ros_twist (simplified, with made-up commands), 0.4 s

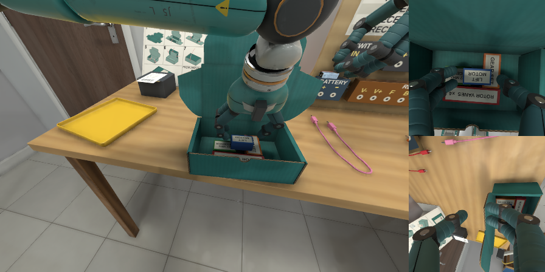R 547 -175 207, 29 38 -88, -96 5 -29, 28, tips 0 -23 146, 12 22 146, -12 22 146. L 476 -12 69, 38 4 -92, 9 -100 0, 60, tips 0 40 146, 12 -38 146, -12 -38 146. Base. Head 12 38. Camera 193 18 271, 77 16 -62, 21 -98 0

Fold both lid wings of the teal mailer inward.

right_twist: {linear: {x: 0.000, y: 0.000, z: 0.000}, angular: {x: 0.00, y: 0.00, z: 0.00}}
right_gripper: {position: 0.028}
right_thumb: {thumb_x: 0.000, thumb_y: 0.000, thumb_z: 0.000}
right_index: {index_x: 0.000, index_y: 0.000, index_z: 0.000}
right_middle: {middle_x: 0.000, middle_y: 0.000, middle_z: 0.000}
left_twist: {linear: {x: -0.004, y: 0.002, z: 0.033}, angular: {x: 0.00, y: -0.01, z: 0.00}}
left_gripper: {position: 0.061}
left_thumb: {thumb_x: 0.000, thumb_y: 0.000, thumb_z: 0.000}
left_index: {index_x: 0.000, index_y: 0.000, index_z: 0.000}
left_middle: {middle_x: 0.000, middle_y: 0.000, middle_z: 0.000}
cmd_vel: {linear: {x: 0.000, y: 0.000}, angular: {z: 0.000}}
head: {pan: 0.00, tilt: 0.00}
